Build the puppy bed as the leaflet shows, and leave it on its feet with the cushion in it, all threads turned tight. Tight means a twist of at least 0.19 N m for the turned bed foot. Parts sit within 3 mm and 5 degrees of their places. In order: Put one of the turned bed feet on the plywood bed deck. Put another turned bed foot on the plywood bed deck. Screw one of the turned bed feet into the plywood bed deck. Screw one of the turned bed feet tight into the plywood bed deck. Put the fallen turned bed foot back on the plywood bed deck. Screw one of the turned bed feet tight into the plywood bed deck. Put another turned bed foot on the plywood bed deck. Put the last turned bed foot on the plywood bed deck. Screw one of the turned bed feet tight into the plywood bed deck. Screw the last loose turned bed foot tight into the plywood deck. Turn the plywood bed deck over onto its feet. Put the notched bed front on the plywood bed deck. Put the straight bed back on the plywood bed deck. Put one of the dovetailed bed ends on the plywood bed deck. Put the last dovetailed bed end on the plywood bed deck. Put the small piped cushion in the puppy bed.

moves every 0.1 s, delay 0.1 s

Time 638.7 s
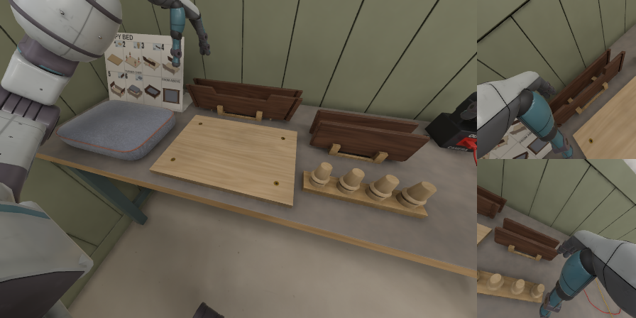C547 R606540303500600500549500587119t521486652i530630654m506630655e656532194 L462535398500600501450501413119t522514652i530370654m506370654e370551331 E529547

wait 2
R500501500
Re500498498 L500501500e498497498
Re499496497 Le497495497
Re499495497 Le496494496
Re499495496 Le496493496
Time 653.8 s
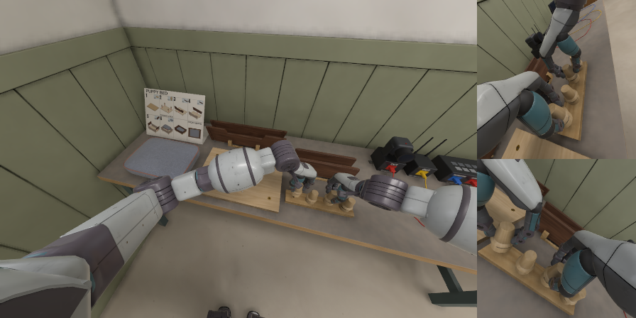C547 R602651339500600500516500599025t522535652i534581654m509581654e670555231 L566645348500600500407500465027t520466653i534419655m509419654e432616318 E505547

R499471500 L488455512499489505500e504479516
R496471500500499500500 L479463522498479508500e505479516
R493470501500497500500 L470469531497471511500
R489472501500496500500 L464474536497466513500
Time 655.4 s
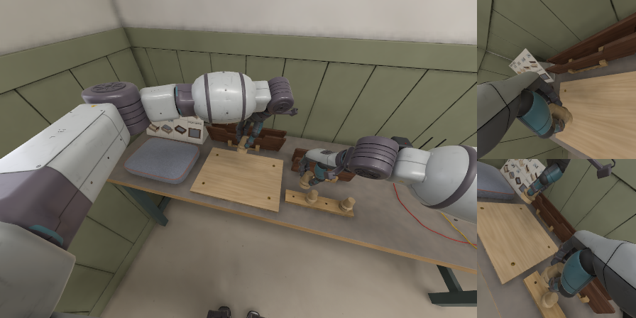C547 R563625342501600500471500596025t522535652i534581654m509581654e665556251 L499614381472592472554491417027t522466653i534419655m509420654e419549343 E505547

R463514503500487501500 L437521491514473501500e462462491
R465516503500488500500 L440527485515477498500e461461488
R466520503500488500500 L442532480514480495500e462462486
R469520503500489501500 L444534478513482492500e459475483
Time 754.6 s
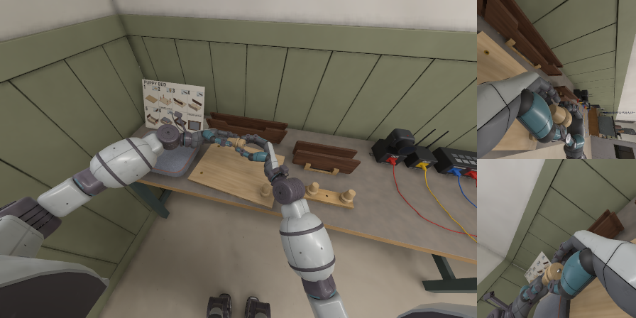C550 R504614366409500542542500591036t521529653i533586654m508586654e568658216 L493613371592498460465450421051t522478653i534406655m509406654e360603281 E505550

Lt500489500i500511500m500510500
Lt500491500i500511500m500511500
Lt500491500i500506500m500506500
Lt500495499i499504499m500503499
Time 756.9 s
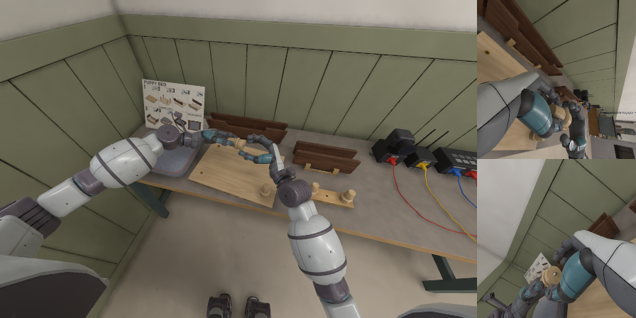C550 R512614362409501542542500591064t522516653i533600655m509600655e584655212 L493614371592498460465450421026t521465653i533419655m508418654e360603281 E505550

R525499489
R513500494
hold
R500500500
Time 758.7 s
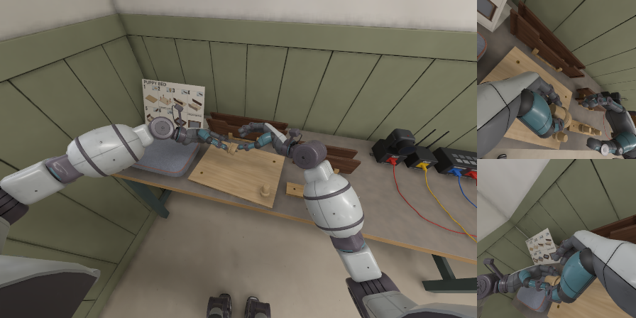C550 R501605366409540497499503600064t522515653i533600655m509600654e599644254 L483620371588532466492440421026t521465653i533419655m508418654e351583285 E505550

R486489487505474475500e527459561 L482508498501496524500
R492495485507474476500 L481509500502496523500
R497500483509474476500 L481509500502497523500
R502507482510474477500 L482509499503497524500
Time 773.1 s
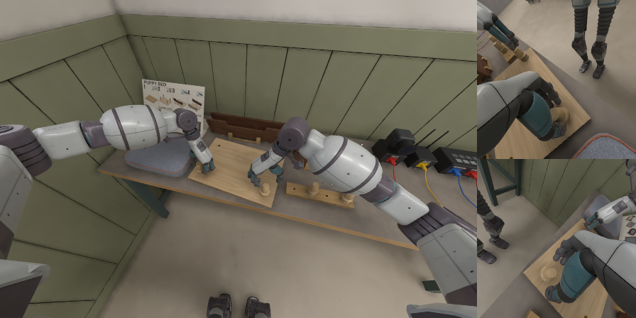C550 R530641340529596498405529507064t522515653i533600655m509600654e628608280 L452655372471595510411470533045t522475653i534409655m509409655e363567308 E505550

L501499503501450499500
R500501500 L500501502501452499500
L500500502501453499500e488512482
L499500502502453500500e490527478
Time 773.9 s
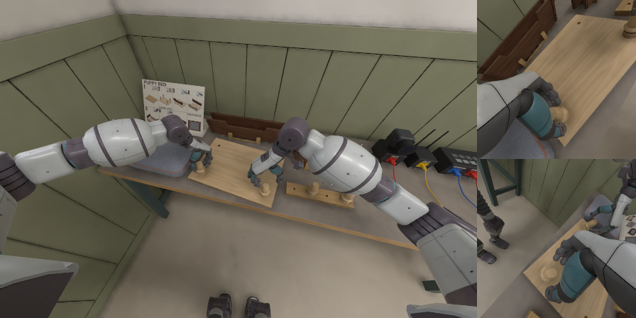C550 R530641340529596498405529507064t522515653i533600655m509600654e628607280 L452655372485595474451470418046t522475653i534409655m509408655e356578296 E505550

L498501500501451501500
L497501500500449501500e508513503
L497500499500446501500
L497501498501444502500m500503500
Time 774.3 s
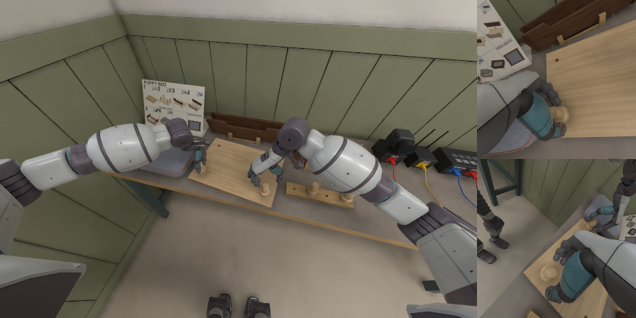C550 R530641340529596498405529507064t522515653i533600655m509600654e628608280 L451655372506595471516470406046t522475653i534409655m509408655e358583296 E505550

L498500497500442502500t500498500i500503500m500501500e519519510
L499500497500442502500t500494500i500507500
L499500497500442502500t499491500i500501500m500500499
L499502496499441502500i500502500m500501500e526526510
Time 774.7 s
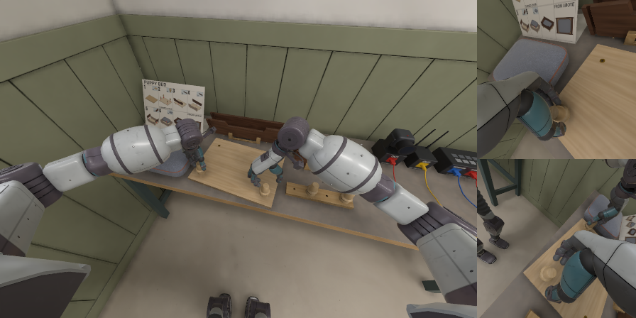C550 R530641341529596498405529507064t522515653i533600655m509600654e628608281 L451655373526595485580470448040t522471653i534413655m509408655e366592300 E505550

L500502496499448501500t500498499i499503499m500503499e524523509
L501501498499470501500t501498499i499507499m500506499
L501501498t501496499m500506499
Lt501495499i499506499
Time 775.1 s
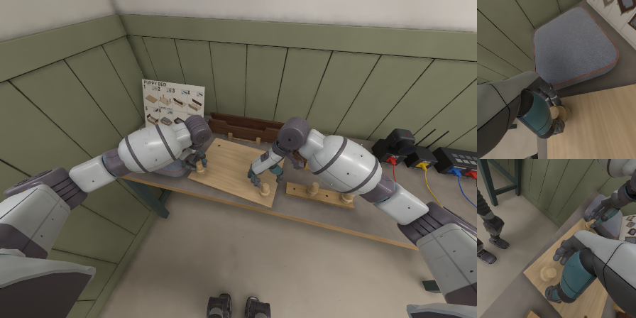C550 R530641340529596498405529507064t522515653i533600655m509600654e628608280 L451655372530596501596470501034t521467653i534415655m509410654e372598301 E505550

L502501499499509500500t501493499m500505499
L502501501499531500500t501492498i500506499m500505499
L503501502499552500500t500491498e479477495
L504501502500563499500t500491498i499507499m500506499
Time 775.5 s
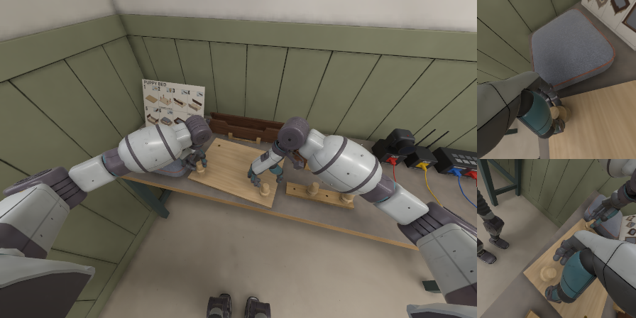C550 R530641340529596498405529507064t522515653i533600655m509600654e628608280 L451655372526596489590472466033t522467653i534415655m509411654e368593301 E505550

L504501502500564499500t500490498i499508498m500507498
L505501501499562498500t501489497m500508498e477477489
L505501500499559498500e480478491
L506501499499557498500t502487497i499509498m500509498e484481492
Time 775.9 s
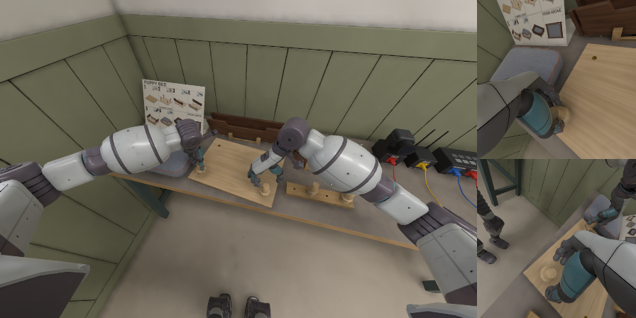C550 R530641340529596498405529507064t522515653i533600655m509600654e628608280 L451655373511596474541471414033t521467653i534416655m509411654e360583298 E505550

L506501498499555498500e488485493
L505501497499553498500t503485496e491487496
L504502497499551498500t503483496i498509498m500509497e494489499
L504502496498550499500e498491503
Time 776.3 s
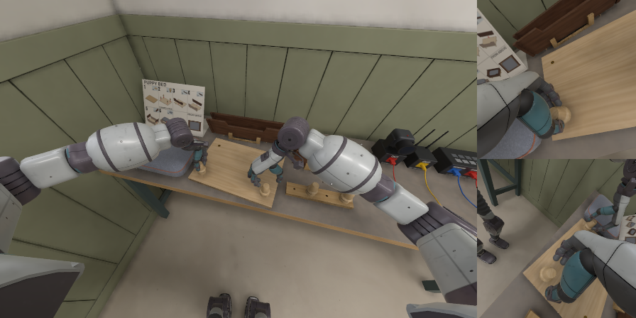C550 R530641340529596498405529507064t522515653i533600655m509600654e628608280 L452655373490596473471471409032t521467653i534417654m509412654e356578296 E505550

L503501496498549499500t503481495i498510498m500510497e501493505
L503502496498548499500e504495508
L502502496498548500500t503480495m500511497e507497510
L501501496498548501500t504479494i499511497e510498513
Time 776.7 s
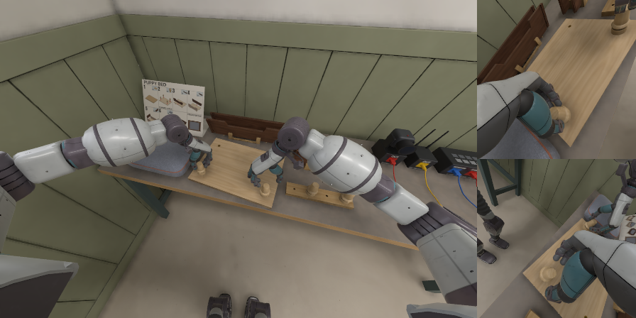C550 R530641340529596498405529507064t522515653i533600655m509600654e628608280 L452655372475596487416472455032t520467653i534417655m509412654e357575299 E505550

L501502496498549501500t504478494m500512497e512499514
L500502496498550501500t504477493i498512497m500512496e514501516
L499501496499552501500e516501517
L499501496499554501500t504475493i498512497m500513496e517501519
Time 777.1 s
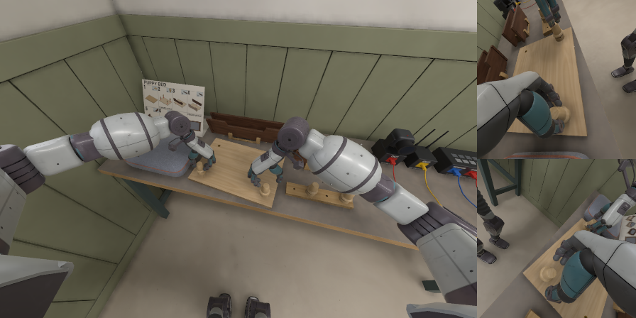C550 R530642340529596498405529507064t522515653i533600655m509600654e628608280 L452655372472596505405472511032t521467653i534417655m508412654e361575304 E505550

L498501497499556501500t504474492i498513497e519499520
L498502497499559502500
L497501498500561502500t504472491i498514496m500513495
L497501498500563502500e518494519
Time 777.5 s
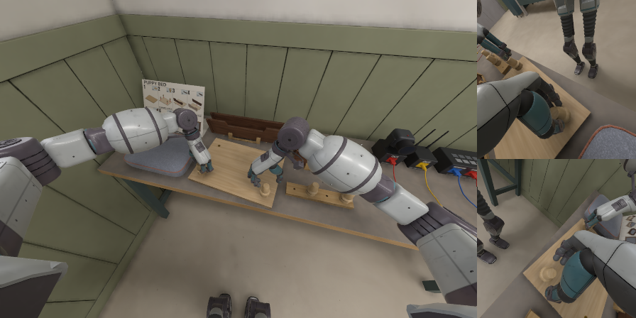C550 R530641341529596498405529507064t522515653i533600655m509600654e628608281 L452655372484596524443472577032t521467653i534417655m508413654e368575311 E505550

L496501499500563502500t503470490m500514495
L496501501501563502500t502480494i499510497m500509497
L497501502501563501500t500495499i500502500m500502500e508489510
L498501502501556501500t500501500i500499500m500499500
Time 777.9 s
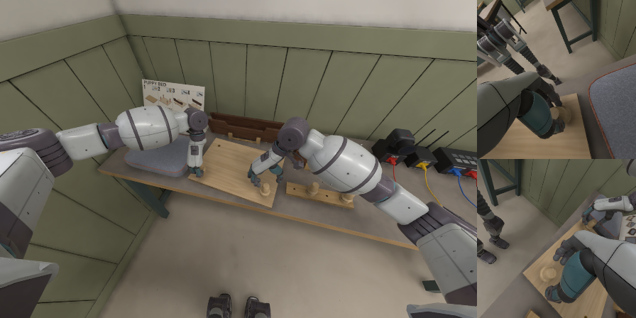C550 R530641340529596498405529507064t522515653i533600655m509600654e628608280 L451655371509596527524471593032t522467653i534417655m509413654e372572316 E505550

L499501502501533501500
L500501501501512501500t499501500i499499500m500498500
Lt499501500m500498500
Lt499504500i500496500m500496500
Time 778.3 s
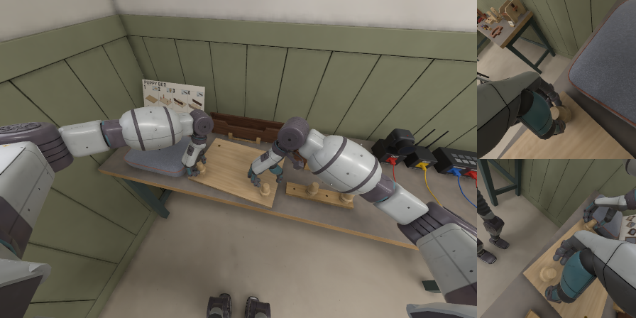C550 R530641341529596498405529507064t522515653i533600655m509600654e628608280 L451655372518596522559471575036t522469653i534415655m508411654e373570317 E505550

Lt500505500i500493499m500496500
L500501500501491500500t500504500i500493499m500498500
L501501499501470500500i500496500
L502501499500452500500i500500501m500501500e498508496
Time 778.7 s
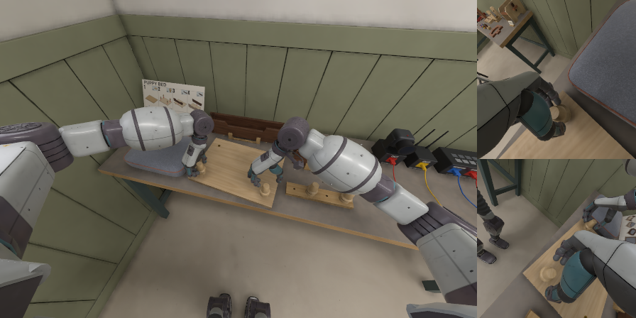C550 R530641341529596498405529507064t522515653i533600655m509600654e628608281 L451656372516596525552471580045t521474653i534408654m509408654e373571317 E505550

L503500499500443500500
L503500500500442500500i500502500
L503500500500442500500e490507488
L502500501500442500500
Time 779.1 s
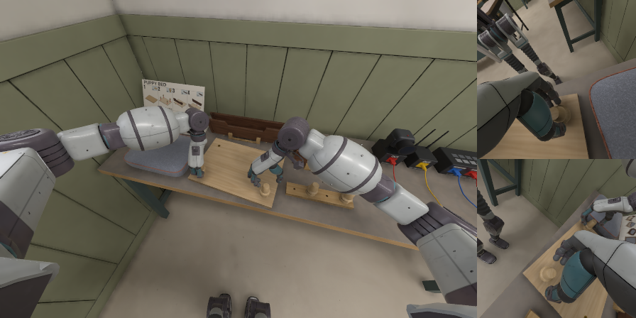C550 R530641340529596498405529507064t522515653i533600655m509600654e628608280 L452656371493596529480471593045t521474653i534409655m508409654e371575313 E505550

L502500502501442500500
L502501502501443499500e482502483
L502500503501444499500
L500499503501445499500
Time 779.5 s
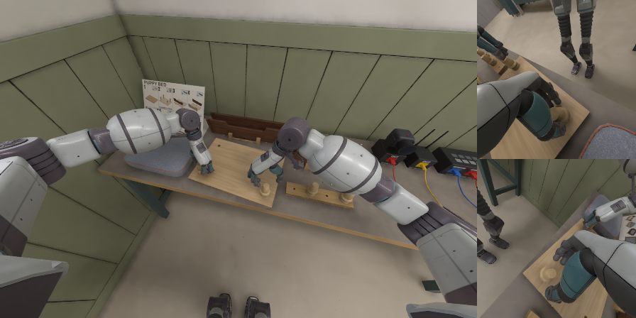C550 R530641340529596498405529507064t522515653i533600655m509600654e628608280 L452656372474595515418470549044t522474653i534410655m508409654e365576307 E505550

L500500502501447499500
L500500503501449499500
L500500503501450500500e487508481
L499500502501451500500
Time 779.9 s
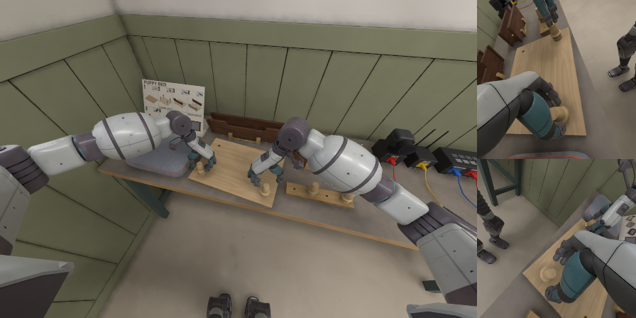C550 R530641340529596498405529507064t522515653i533600655m509600654e628608280 L452655372471595490409470472044t522474653i534410655m508409654e359577300 E505550

L498501502502452500500
L498500503502452500500
L498500502502452500500m501501500
L498499501501451501500
